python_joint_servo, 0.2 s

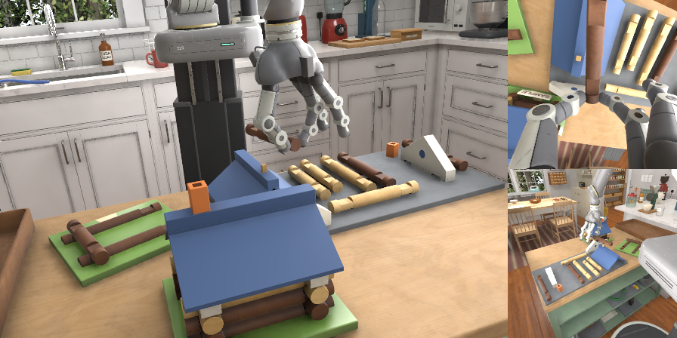R joints -24 42 -5 96 -4 51 -121, 594 215 171, -5 5 -100, -50 86 6, 18, tips 0 -22 175, 30 95 176, 0 19 178, -30 94 176. Torso joints 866. Base. Camera 1346 147 410, -93 -1 -36, 2 100 -7
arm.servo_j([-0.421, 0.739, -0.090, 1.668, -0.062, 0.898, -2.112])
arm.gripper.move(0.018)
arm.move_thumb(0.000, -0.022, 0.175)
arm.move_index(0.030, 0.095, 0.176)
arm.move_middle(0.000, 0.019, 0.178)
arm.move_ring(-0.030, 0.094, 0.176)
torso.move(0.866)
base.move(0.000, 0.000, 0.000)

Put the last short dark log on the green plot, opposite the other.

arm.servo_j([-0.348, 0.735, -0.107, 1.687, -0.059, 0.898, -2.228])
arm.gripper.move(0.004)
arm.move_thumb(0.000, 0.003, 0.164)
arm.move_index(0.030, 0.094, 0.176)
arm.move_middle(0.000, -0.021, 0.157)
